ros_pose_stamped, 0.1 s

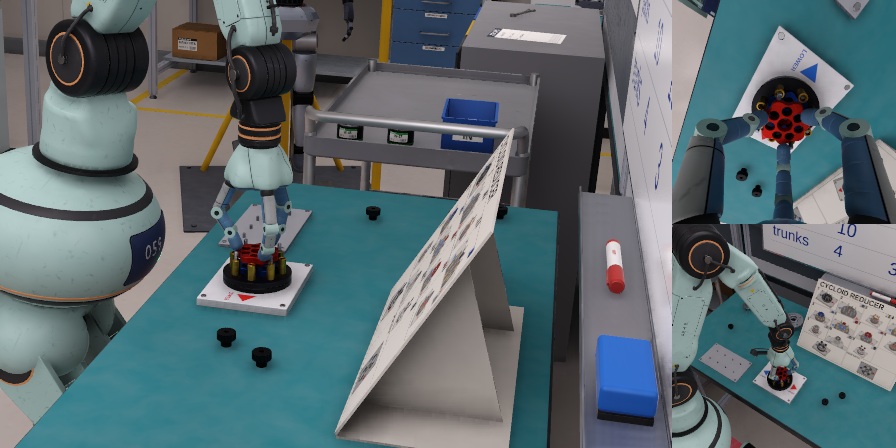R 274 -155 72, 0 0 -100, 100 6 0, 45, tips 0 -29 146, 27 15 146, -28 15 146. Base. Camera 662 -1606 656, -17 92 -34, 98 20 5
pose: {position: {x: 0.2739, y: -0.1551, z: 0.0716}, orientation: {x: -0.685, y: -0.729, z: -0.002, w: 0.001}}
gripper: {position: 0.0450}
thumb: {thumb_x: 0.0000, thumb_y: -0.0288, thumb_z: 0.1458}
index: {index_x: 0.0270, index_y: 0.0148, index_z: 0.1460}
middle: {middle_x: -0.0279, middle_y: 0.0155, middle_z: 0.1460}
base: {forward: 0.0000, left: 0.0000, turn_left: 0.000}

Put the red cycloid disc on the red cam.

pose: {position: {x: 0.2738, y: -0.1551, z: 0.0670}, orientation: {x: -0.685, y: -0.729, z: -0.002, w: 0.001}}
gripper: {position: 0.0302}
thumb: {thumb_x: 0.0000, thumb_y: -0.0188, thumb_z: 0.1423}
index: {index_x: 0.0130, index_y: 0.0073, index_z: 0.1405}
middle: {middle_x: -0.0129, middle_y: 0.0070, middle_z: 0.1405}
base: {forward: -0.0002, left: -0.0002, turn_left: 0.000}
